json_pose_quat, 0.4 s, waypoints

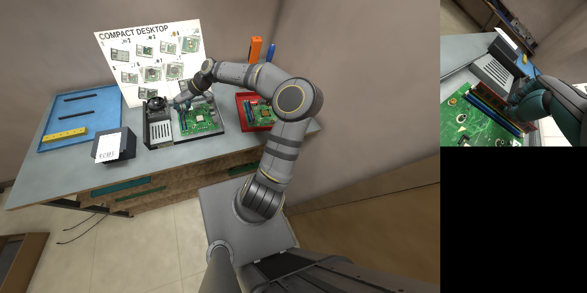R 475 172 61, 0 18 -98, 11 98 17, 0, tips 13 35 104, 19 43 106, 4 45 105. Base. Camera 4 140 534, 48 -14 -86, -28 -96 0
{"arm": {"position": [0.475, 0.172, 0.061], "rotation": [0.006, -0.056, -0.995, -0.088], "gripper": 0.000, "thumb": [0.013, 0.035, 0.104], "index": [0.019, 0.043, 0.106], "middle": [0.004, 0.045, 0.105]}, "base": [0.000, 0.000, 0.000]}

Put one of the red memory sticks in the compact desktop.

{"arm": {"position": [0.475, 0.171, 0.056], "rotation": [0.012, -0.046, -0.993, -0.107], "thumb": [0.017, 0.053, 0.096], "index": [0.017, 0.031, 0.101], "middle": [0.004, 0.038, 0.101]}}
